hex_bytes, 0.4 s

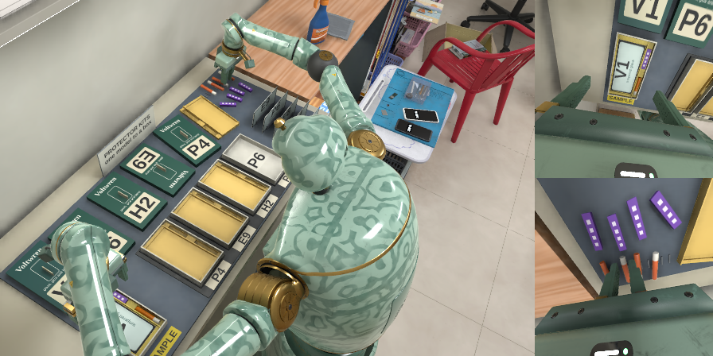R -29 1034 1235, -11 99 7, -54 0 -84, 18. L -238 920 388, 1 100 -1, 50 1 86, 110. Base. Camera 1898, 8 78 62, 99 -11 0

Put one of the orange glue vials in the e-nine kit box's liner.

80E7FA87C800800800D6E800800800800800800000800800800
